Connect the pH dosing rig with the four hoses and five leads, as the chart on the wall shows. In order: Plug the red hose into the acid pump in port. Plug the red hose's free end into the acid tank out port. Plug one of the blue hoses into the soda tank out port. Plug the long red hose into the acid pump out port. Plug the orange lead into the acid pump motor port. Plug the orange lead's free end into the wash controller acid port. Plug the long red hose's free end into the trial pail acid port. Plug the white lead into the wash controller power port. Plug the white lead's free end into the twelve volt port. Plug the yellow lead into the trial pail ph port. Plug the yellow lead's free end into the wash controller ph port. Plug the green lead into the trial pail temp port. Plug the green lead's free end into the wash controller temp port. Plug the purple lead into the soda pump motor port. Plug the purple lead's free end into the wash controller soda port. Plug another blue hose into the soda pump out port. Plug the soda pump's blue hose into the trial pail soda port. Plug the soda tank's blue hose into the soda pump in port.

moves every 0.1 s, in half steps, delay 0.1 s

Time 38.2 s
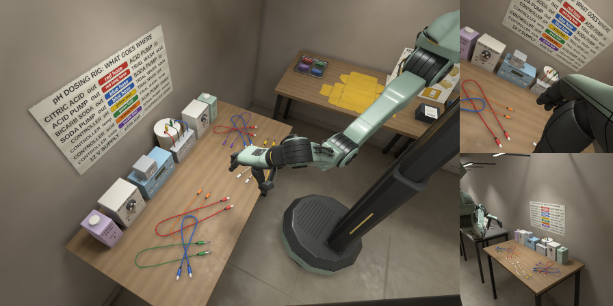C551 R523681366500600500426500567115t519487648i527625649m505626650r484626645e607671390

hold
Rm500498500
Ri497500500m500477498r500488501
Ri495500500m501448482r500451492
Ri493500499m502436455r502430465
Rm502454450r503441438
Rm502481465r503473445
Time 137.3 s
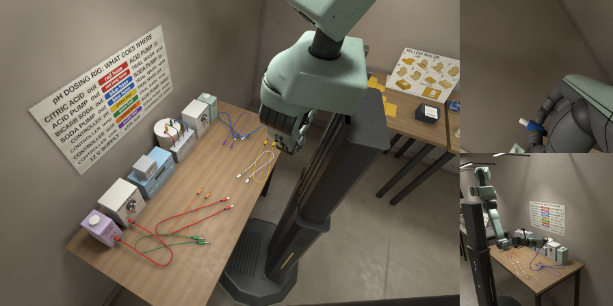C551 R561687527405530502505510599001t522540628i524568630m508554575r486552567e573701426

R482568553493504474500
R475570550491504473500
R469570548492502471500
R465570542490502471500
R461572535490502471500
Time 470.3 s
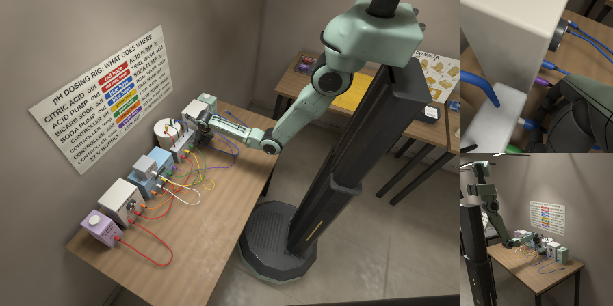C551 R465770480458588477547543578000t523542628i528569630m508553577r486551568e557706431

R483496506t503520489i501479487r500500499
R483498506i504480488m500500499
R479496509
R478496509
R476494508
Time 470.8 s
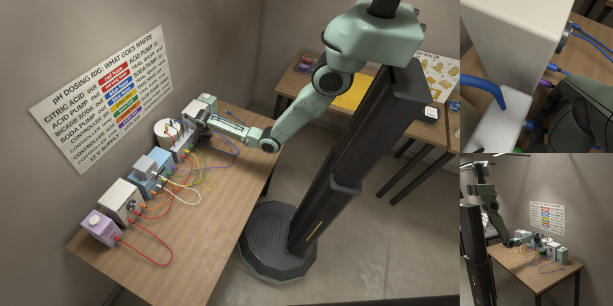C551 R464770481458588477547543577000t521543628i524569630m508554576r486551568e554705432

R471494508
R466492511
R464492512
R464492512
R466494511
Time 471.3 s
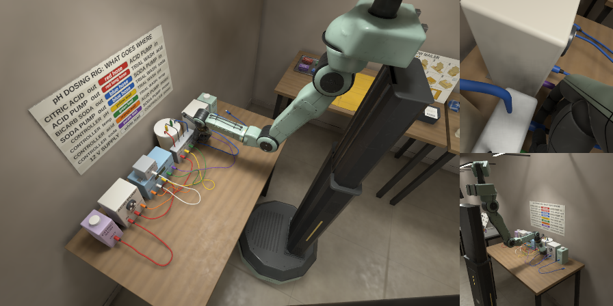C551 R462770482458588477547543577000t518544627i524570631m508554576r486551568e552704433

hold
hold
R489498502t506517491i504481488
R503502497t503508497i502491496
R506504496t499500500i500499500
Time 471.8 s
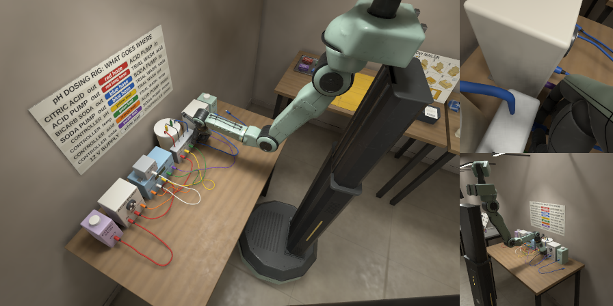C551 R461770482457588477547543577000t519543628i525569631m508554576r486551568e552704433

R506502496i500501500
R512502492499498497500t499499500i499501500
R522504487498496495500t499499499
R525504486496494492500t500498499i500501499
R521502489t500495500i499506499m500500502r500499502
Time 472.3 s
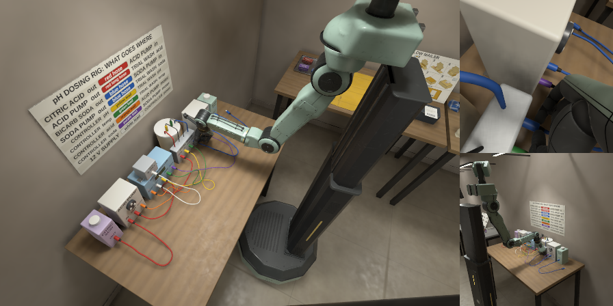C551 R465770480460588475546542578002t518542627i524571631m508554576r486551568e555705432

R510500495499498497500t502496501i499505500m500499507r500498506
Rt503497501m500500507r500499506
R500500500t503499501m500500507r500499507
Rt502499501m500500506r500499506
Rt502501500i501497499m500499506r500499505
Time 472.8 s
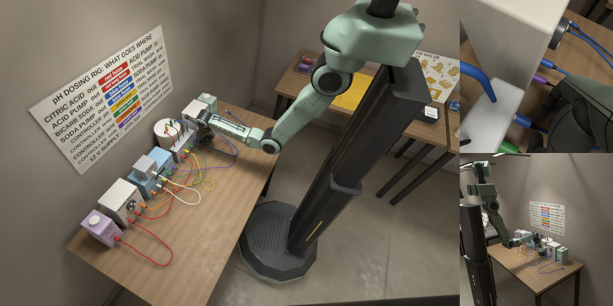C551 R467771479462589474546542578008t521537628i523576631m508553585r487549576e556706431

R497500501t501505500i501494499
R497500503t501504500m500500502
Ri500495500r500500501
Rt500502500i500495500
Rt500502500i500495500
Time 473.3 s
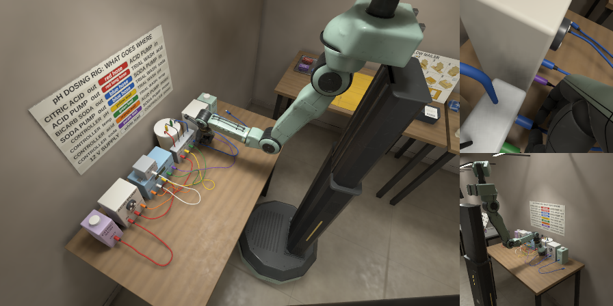C551 R467771479463589474546542578000t522541629i524569631m508552590r487549580e556706432

Rt500503500i501495500
Rt500504500i501495500
R498500499t500501500i500501500
R494498500t501506497i501493496m500500498r500500498
R489496502t502513493i503487492m500499496r500500496
R486496503t503518490i504482489
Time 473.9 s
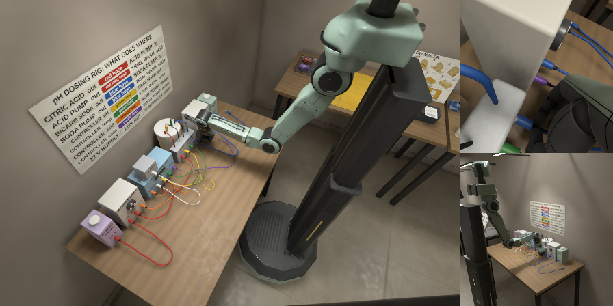C551 R467770479463589474546542578000t522544629i525567631m508552589r487549580e555705432

R480492508m500500496r500500496
R473488509i497483489m500500496r500500497
R476494508m500500496r500500497
R476494508t504515492i504482489m500500496r500501497
R473492509m500500496r500501497
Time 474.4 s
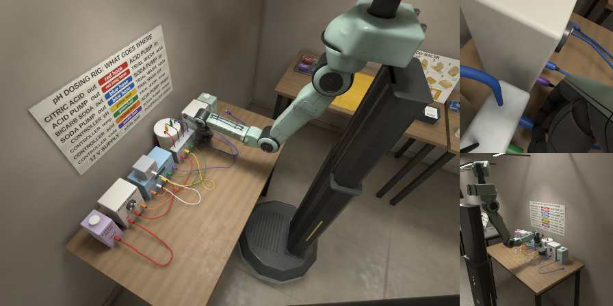C551 R465770480463589474547542578000t520546627i525566631m508552582r487549573e553705433

R471492508
Rm500501497r500501497
hold
hold
R490498503t506513493i504484490
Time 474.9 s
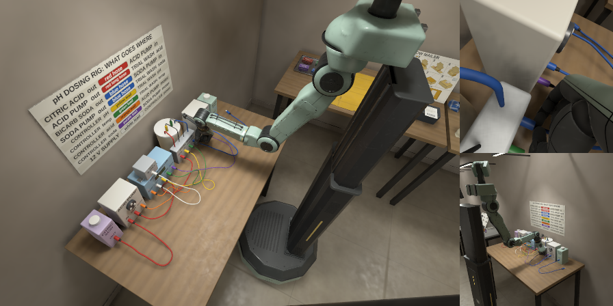C551 R465770480463589474547542578000t519547627i525566632m508553577r486550569e553704433

R503502499t505503498i502495495m500500505r500499504
R505504498t503492502i499507498m500501509r500500508
Rt503488503i499512499m500500511r500500508
Rt502487503i498513500m500500503r500499507
Rt500493500i499507501m500500503
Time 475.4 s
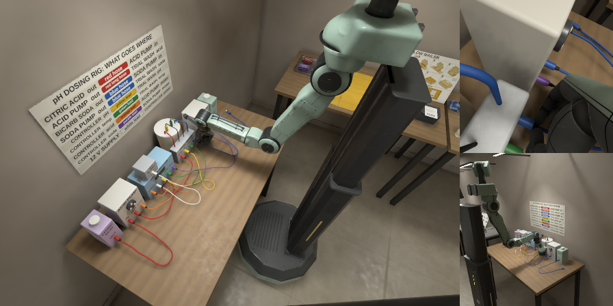C551 R466771479462589474546542578007t522538629i524575630m508553587r487550577e555705432

Rt500499499i500501501m500500502
hold
R502498501i500499500
R510486502
R521474501
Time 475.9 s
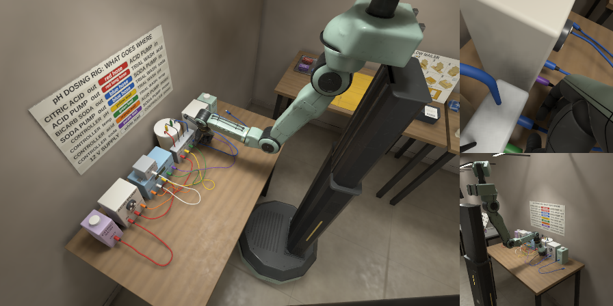C551 R466770480462589474546542578012t522534629i523578631m508553589r487549580e555705432

R536466501
R551460502
R570456511504504501500
R585456523506506500500
R593460541506508500500
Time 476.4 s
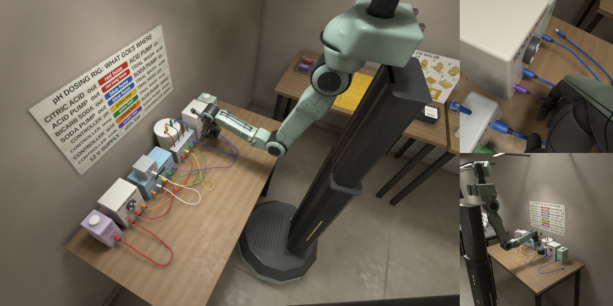C551 R478761481461589476546541578012t522534629i523578631m508553589r487549580e565708429

R593466558508510501500
R585476575507510498500
R576486588506508496500
R565496599506508496500
R562500604506508496500
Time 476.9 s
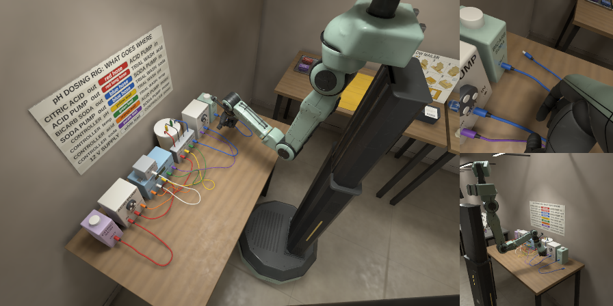C551 R503752501460591485553536577012t522534629i523578631m508553589r487549580e575710428

R559502605506508496500
R555508604508508495500
R543520603513510494500
R527536600518512492500
R505556583521512489500
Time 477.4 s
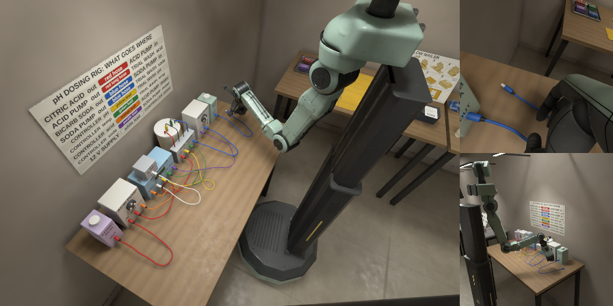C551 R516754527462592493559530575012t522534629i523578631m508553589r487549580e572708437

R486566565523510489500
R478560543518508492500
R479546526510504495500
R487524512
R494506504
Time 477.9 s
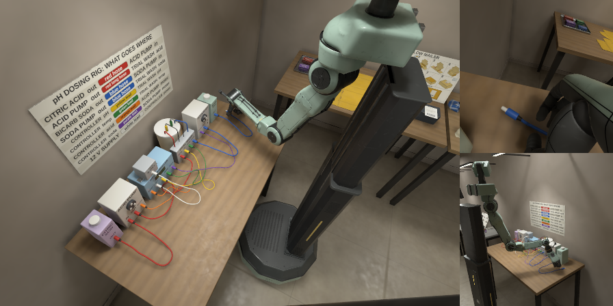C551 R514770544470595509566515573012t522534629i523578631m508553589r487549580e566705445

hold
hold
R494504515503506499500
R490506533503512499500
R486508544501514498500
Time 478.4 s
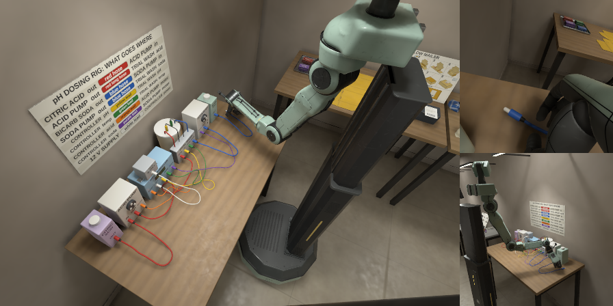C551 R513771546470595511568513572012t522534629i523578631m508553589r487549580e564705446

R485510546501514498500
R491512531500510500500
R496516511500506500500
R499522502
R500526500
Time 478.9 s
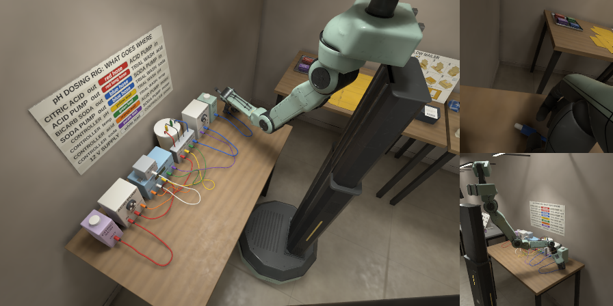C551 R510774555472595514575513565012t522534629i523578631m508553589r487549580e557699456

R501532498
R500530500
R500516500
hold
hold
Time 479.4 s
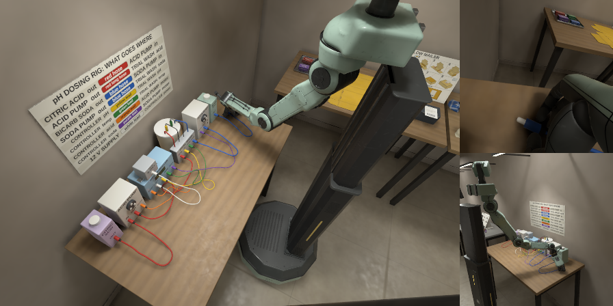C551 R511781555472595514575512565011t522534629i523577630m508553589r487549580e555698458

R500504500t500501500i500499501
R500506500t500504500i500496501
hold
Rt500504500i501496501
Ri501496501
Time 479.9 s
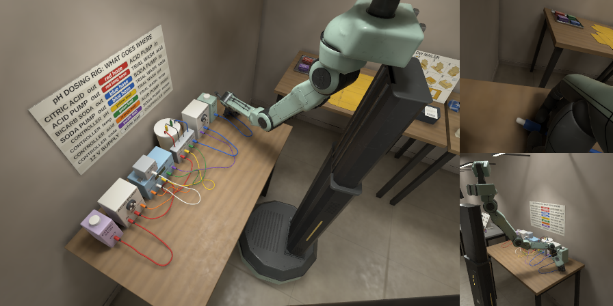C551 R511781555472595515575512565006t523538629i524573630m508553589r487549580e555697458

Ri500496501
Rt500502500i500496501
Rt500500499i500499500
Rt501505496i501495497m500500498r500500497
Rt501510494i502491495m500500496
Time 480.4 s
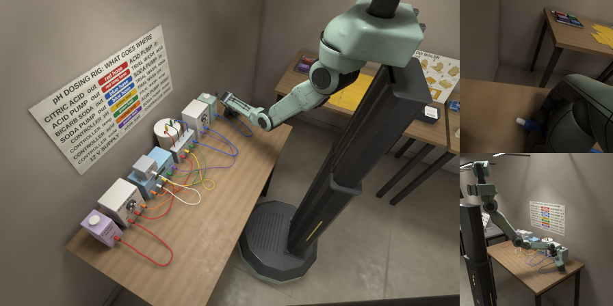C551 R511781555472595515575512565003t522539629i525569630m508553589r487549580e555697458

R499504497t501512495i502490495r500500496
Rt501512495i502489495m500500496r500500497
Rm500500496r500500497
Rm500500496r500500497
Rm500500496r500501497
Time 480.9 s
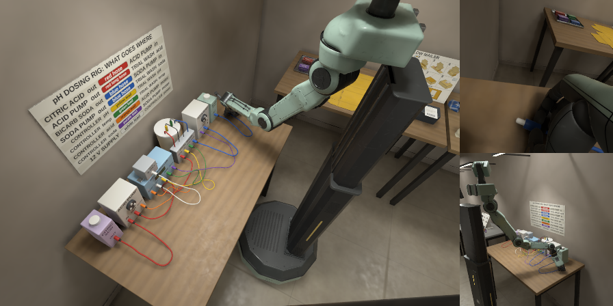C551 R511781555472595515575512565000t523541627i526568629m508553582r487549574e555698458

Rt501512495m500500496r500501497
hold
R500500500t502511496m500501497r500501497
R503486497499498502500t501510496i500490495r500501497
R509470493499494504500t501508497i500492496m500501498
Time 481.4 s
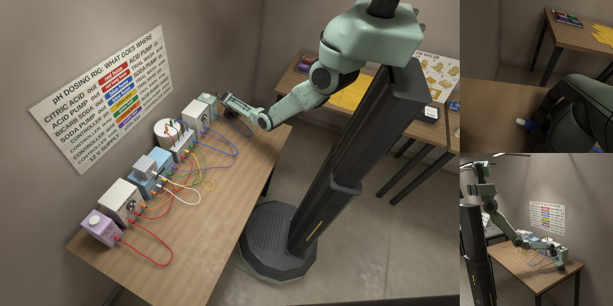C551 R511781555472595514575512565000t523542628i526568630m508554577r487550569e555698458

R518456485496490505500t500504499i500496498r500501498
R527446478493486506500t501503499
R528444466493484508500t501505498i501495498
R522444453490484509500i501494497
R516444446488484508500t501507497i501493497
